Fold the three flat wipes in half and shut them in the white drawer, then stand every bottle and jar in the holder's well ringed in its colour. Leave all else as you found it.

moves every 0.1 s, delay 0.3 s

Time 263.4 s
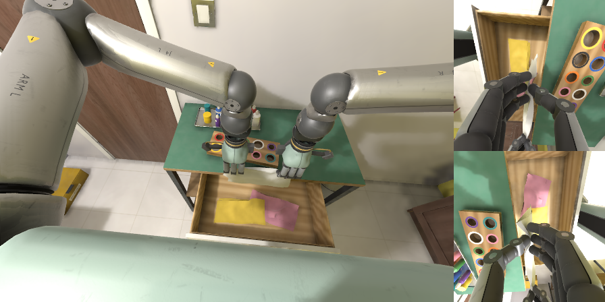C556 R548629320501600500492500400000t500492644i523505645m500509647r477505645e612531298 L504630324500600500508500600000t500507644i523495645m500489647r477495645e437530328 E505556

hold
hold
hold
hold
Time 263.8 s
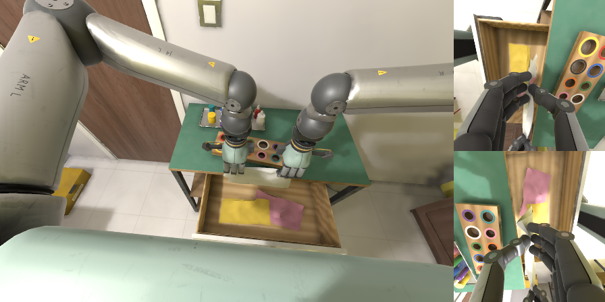C556 R548629321500600500492500400000t500492644i523505645m500509647r477505645e612531298 L504630325500600500508500600000t500507644i523495645m500489647r477495645e436530329 E505556

hold
hold
hold
hold
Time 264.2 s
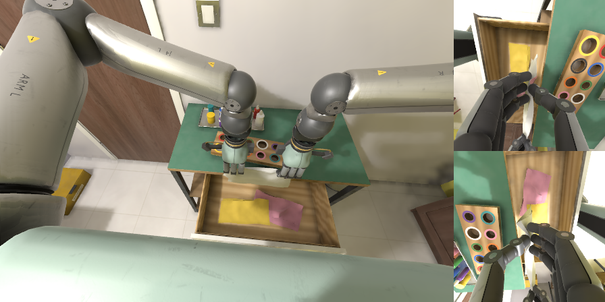C556 R547629321500600500492500400000t500492644i523505645m500509647r477505645e611531298 L504630325500600500508500600000t500507644i523495645m500489647r477495645e435530329 E505556

hold
hold
hold
hold
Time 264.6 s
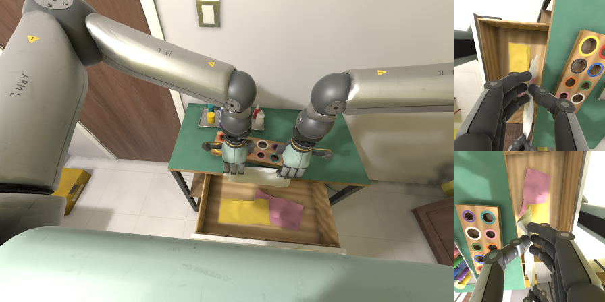C556 R547629321500600500492500400000t500492644i523505645m500509647r477505645e611531298 L504630325500600500508500600000t500507644i523495645m500489647r477495645e435530329 E505556

R498503493e498497501 L497503493
R496508487e496493502 L496508487
R494511482e495498504 L495511482
R493512479 L494513480
R493514478 L493514478
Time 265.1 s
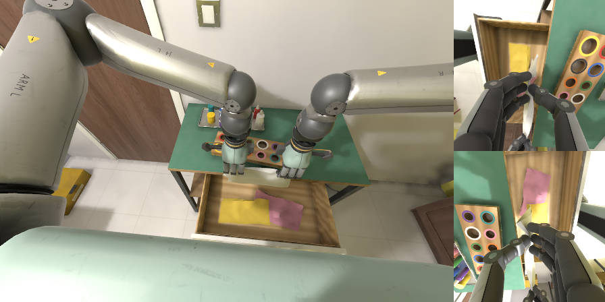C556 R547629320500600500492500400000t500492644i523505645m500509647r477505645e611530298 L503631324500600500508500600000t500507644i523495645m500489647r477495645e435530329 E505556

R494516477 L493515477
R494517477 L493517477
R494517477e498520506 L493517478
R494517479e495520507 L494517480
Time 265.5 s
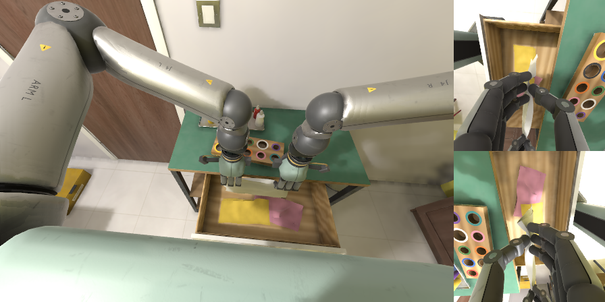C556 R545635312500600500492500400000t500492644i523505645m500509647r477505645e609532300 L501637316500600500508500600000t500507644i523495645m500489647r477495645e436534330 E505556

R494518481e495517507 L495518481499500500500
R495519484500501500500e495517506 L496519483
R496520484e496519505 L496521484
R497521485e493518506 L496522486499500500500
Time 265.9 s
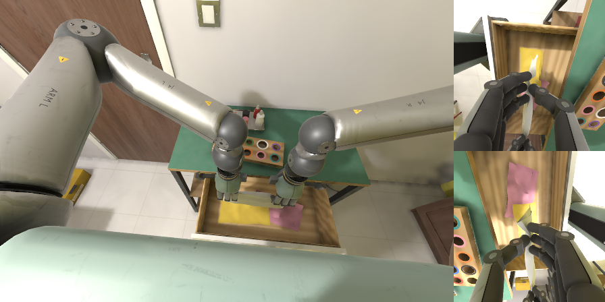C556 R542644302500600500492500400000t500492644i523505645m500509647r477505645e606541304 L498646306500600500508500600000t500507644i523495645m500489647r477495645e438542331 E505556

R497524485499500500500 L496523485
R496525486 L496524486499500500500
R496524487499500501500 L497524487499500500500
R498524488 L497524488499500500500
